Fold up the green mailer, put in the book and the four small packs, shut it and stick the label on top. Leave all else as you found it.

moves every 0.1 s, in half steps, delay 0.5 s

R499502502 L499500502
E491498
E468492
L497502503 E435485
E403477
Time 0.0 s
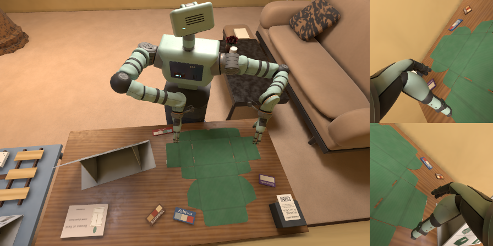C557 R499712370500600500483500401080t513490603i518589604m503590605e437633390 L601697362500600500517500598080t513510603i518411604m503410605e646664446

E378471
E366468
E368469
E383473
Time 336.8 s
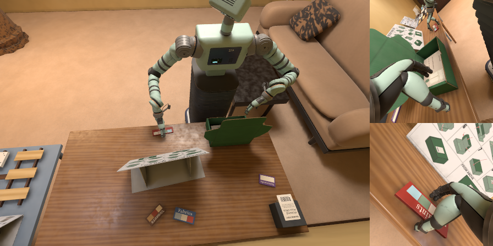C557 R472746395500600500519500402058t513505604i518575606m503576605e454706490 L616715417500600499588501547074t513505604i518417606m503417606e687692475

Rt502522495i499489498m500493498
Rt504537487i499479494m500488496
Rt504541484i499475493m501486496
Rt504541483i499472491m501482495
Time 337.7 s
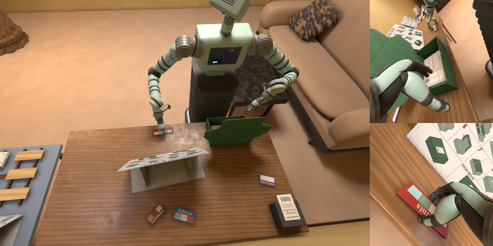C557 R472746395500600500519500402038t513515604i517566605m503566605e454706490 L616715417500600499588501547074t513505604i518417606m503417606e687692475

R499426501
R501432501
R501460501
R501488501
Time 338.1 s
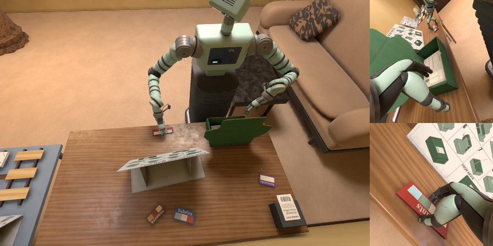C557 R472742395500600500519500402038t513515605i516566605m503566605e453705490 L616715416500600499588501547074t513505604i518417606m503417606e687692475

hold
hold
E508501
E530504
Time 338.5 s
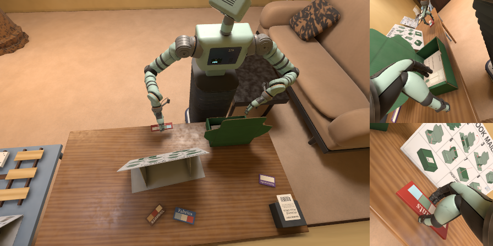C557 R472730395500600500519500402038t513515605i516565605m503566605e449700488 L616715417500600499588501547074t513505604i518417606m503417606e687692476

E562507
Rt503541482 E595510
E620513
E631514
E627513
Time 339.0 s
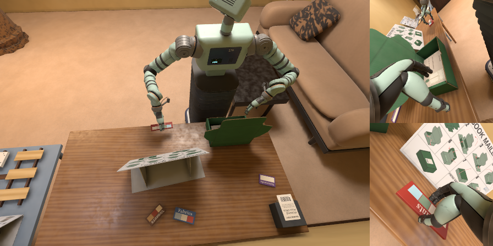C557 R472730395500600500519500402038t513515605i516565605m503566605e448700487 L616715417500600499588501547074t513505604i518417606m503417606e687692476

R501500502 E608511
E576508
hold
hold
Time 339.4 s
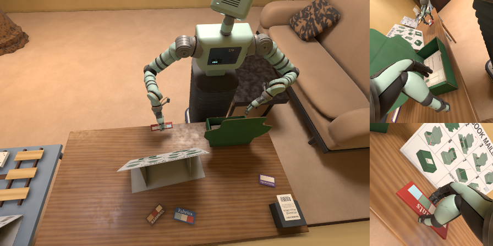C557 R472730395500600500519500402038t513515604i516566605m503566605e448700487 L616715417500600499588501547074t513505604i518417606m503417606e687692476

hold
hold
hold
hold
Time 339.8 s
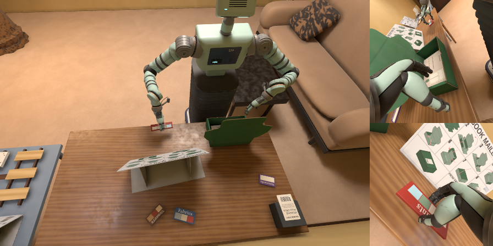C557 R472730395500600500519500402038t513515604i516566605m503566605e448700487 L616715417500600499588501547074t513505604i518417606m503417606e687692476

hold
R533496499500486500500
R567490498500470500500t502541482
R577488497500464500500e500498462
R579488498500464500500
R579488498500466500500
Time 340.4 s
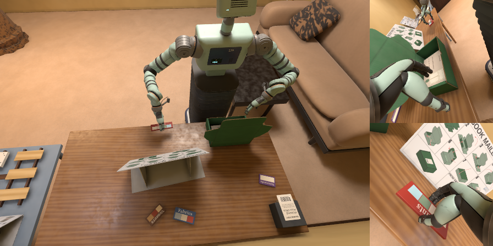C557 R472730395500600500519500402038t513515604i516566605m503566605e448700487 L616715417500600499588501547074t513505604i518417606m503417606e687692476

R577488497500464500500
R577488497500464498500
R577490497500466498500e514504445
R577490497500464498500e521506442
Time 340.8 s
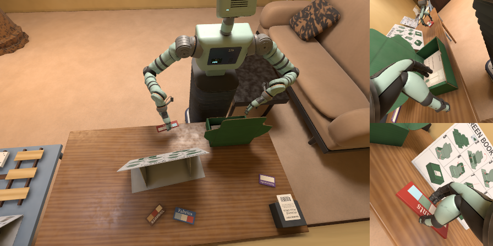C557 R486728394500600500540501408038t510515604i516565605m503566605e449700480 L616715416500600499588501547074t513505604i518417606m503417606e687692476

R577488497500464498500e521502438
R577488497498466500500t507541482i501473492
R577488497498466500500
R579486498500464498500
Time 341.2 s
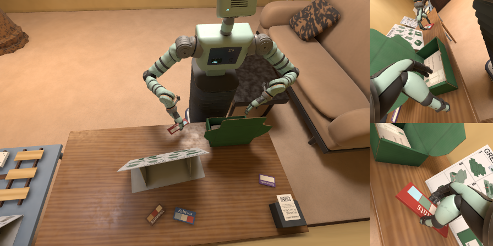C557 R505725393499600501565501424038t509515604i516565605m503566605e451700469 L616715417500600499588501547074t513505604i518417606m503417606e687692476

R577488497500464498500e542498434
R577488497500466498500t508541482i498475492m499482494e548500436
R577488497500466498500e550494437
R575488497500464500500e552490439
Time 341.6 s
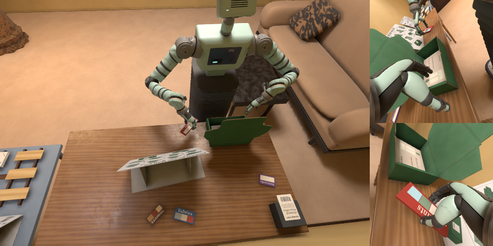C557 R520722392499600500581501441038t509515604i518565605m504566605e456701455 L616715417500600499588501547074t513505604i518417606m503417606e687692476

R575488497500466500500
R577488497500466498500
R575492497498466498500
R573504497498466500500 L500502502
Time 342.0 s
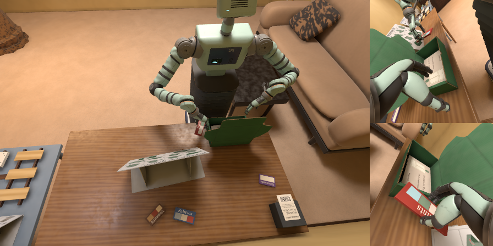C557 R538719391499600500594501465038t510515604i520565605m504566605e466701442 L616715417500600499588501547074t513505604i518417606m503417606e687692476

R567522498500470500500e569504472
R540556500500482498500
R514584502498494498500
R500586502
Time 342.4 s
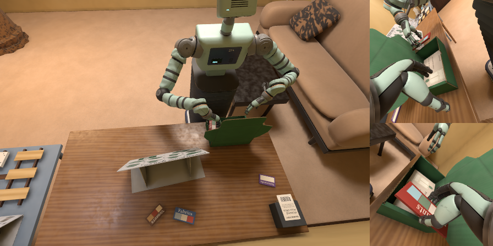C557 R555717390499600501600501492038t512514604i519565605m503566605e479698429 L616715417500600499588501547074t513505604i518417606m503417606e687692476

R496574501
R498558502
R500544502t507542482i498474492
R498524502
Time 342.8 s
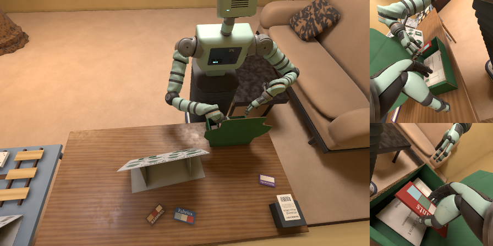C557 R568728390499600501599501511038t512514604i519565605m503566605e490703429 L616715416499600499588501547074t513505604i518417606m503417606e687692476

hold
hold
Rt501523494i499486497m500492498
Rt499500500i501500500m500501500
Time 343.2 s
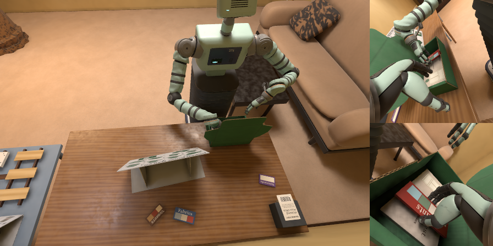C557 R567740390500600500599500511038t512514604i519565605m503566605e492708434 L616715417500600499588501547074t513505604i518417606m503417606e687692476

Rt499499500i500501500
Rt499499500i500501500m500502500
Rt500499500i500502500m500502500
Rt500499499i500503500m500503500
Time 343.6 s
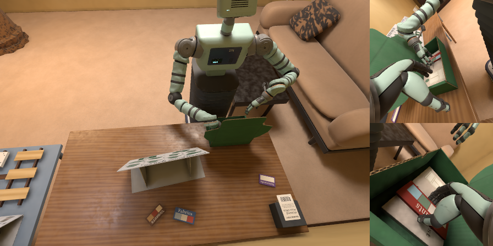C557 R567742390500600500599500511038t515514604i519565605m503565605e492708434 L616715417500600499588501547074t513505604i518417606m503417606e687692476

Rt499491499i500510500m500510500
Ri499511500m501511500
Rt498496500i499511500m501511500
Rm501507500
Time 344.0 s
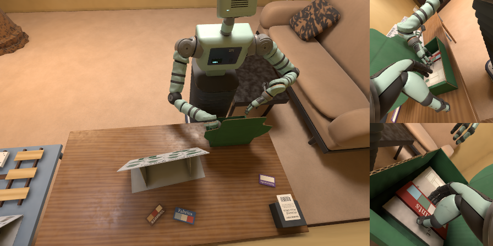C557 R567742390500600500599500510043t515511605i519567605m503567605e492708434 L616715417500600499588501547074t513505604i518417606m503417606e687692476

R500484502t499503501i499498500m501505500
R500450502i500494500
R500426502i500493500m500496500e492470471
R500418502i500496500m499493501e493466467
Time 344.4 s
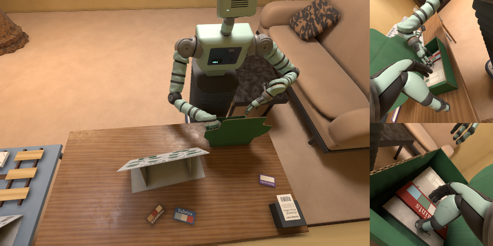C557 R567742390500600500599500510061t514503604i518577605m503577605e492708434 L616715417500600499588501547074t513505604i518417606m503417606e687692476

R495418503m499492501e489462464
R489420506502502500500
R469438516502510500500
R445470530500518500500
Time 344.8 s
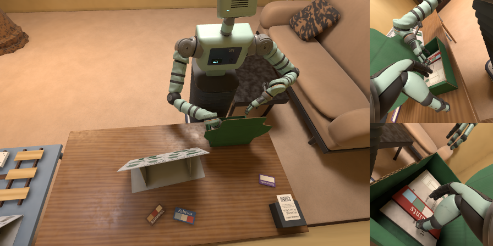C557 R567732390500600500599500510059t513506605i518574605m504580605e491705431 L616715417500600499588501547074t513505604i518417606m503417606e687692476

R427494540500524500500
R421504543502526498500e425508554
R421506543502524500500e428506562
R421508543502524500500e428498564
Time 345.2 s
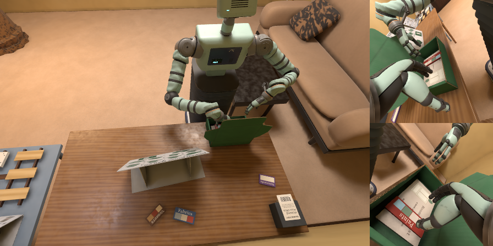C557 R564715391499600500600501507054t513506605i518572605m503573606e485697426 L616715416499600499588501547074t513505604i518417606m503417606e687692476

R421508543502526500500e427494568
R423508543500526500500e433490573
R440506534500520502500e451488557
R471504516
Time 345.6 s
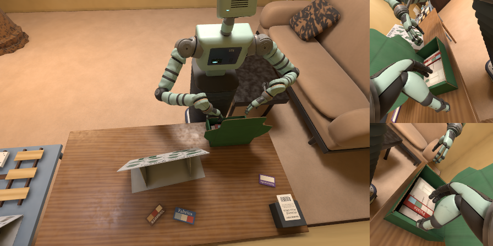C557 R548714400500600499599500488054t513506605i518572605m503572606e469699438 L616715417499600499588501547074t513505604i518417606m503417606e687692476

R493504503502502500500
hold
hold
hold
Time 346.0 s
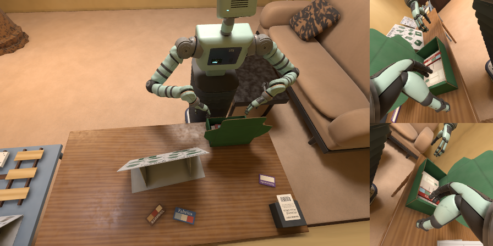C557 R532714409500600499595500470054t513506605i518572605m503572606e455698453 L616715417500600499588501547074t513505604i518417606m503417606e687692476

hold
R497502504
hold
hold
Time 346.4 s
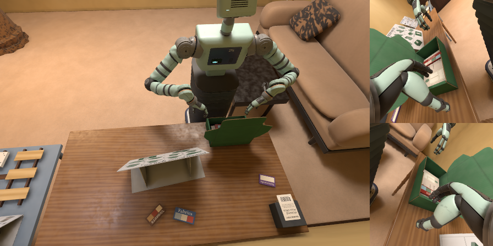C557 R532715409500600500595500469054t513506605i518572605m503572606e454698454 L616715416500600499588501547074t513505604i518417606m503417606e687692476

R500472486 L467472493500508500500
R502442472 L434442484500516500500
R501436466 L424434479500518500500e468468392
R501436466 L424434481500518500500e459466395
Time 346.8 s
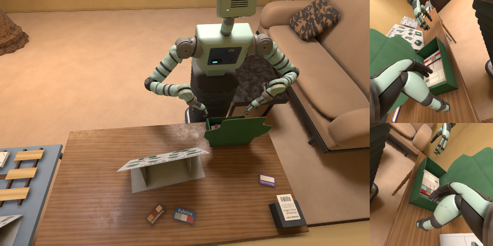C557 R531715409500600500595500469054t513506605i518572605m503572606e454698454 L616715417500600499588501547074t513505604i518417606m503417606e687692476

R501434468 L424432483500518500500e453460398
R502438472 L431436486500516500500
R502462484 L458462494500510502500
R501488496 L488490500
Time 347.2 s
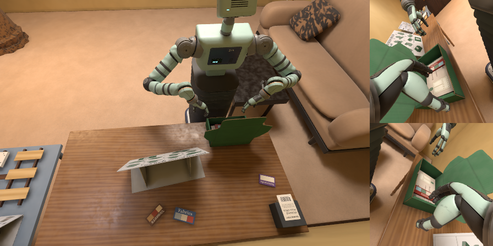C557 R532703403499600500595501469054t513506605i518572605m503572606e453690446 L602703413500600499593500537074t513505604i518417606m503417606e683688460

hold
hold
hold
hold
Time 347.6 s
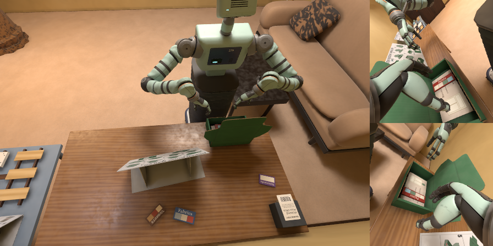C557 R532692397500600500595500470054t513506605i518572605m503572606e454681437 L590692410500600500596500528074t513505604i518417606m503417606e674680442

hold
R502504500 L500502500
hold
hold
